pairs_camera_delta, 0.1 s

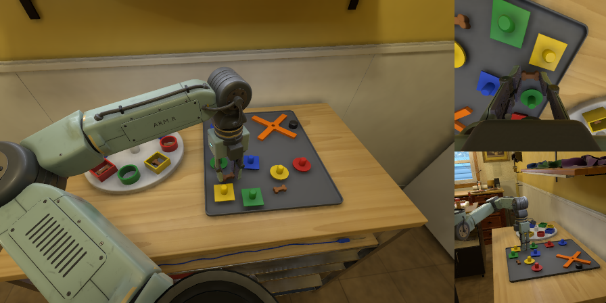R 3 58 560, 0 70 71, -92 28 -28, 34. Base. Head -7 45. Camera 1347, 0 -70 -71

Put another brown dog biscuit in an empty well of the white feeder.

position x=-22 y=-19 z=-19 rotation rx=+0.0 ry=-4.3 rz=-4.4 grip=-3 | base forward=+0 left=+0 turn_left=+0.0
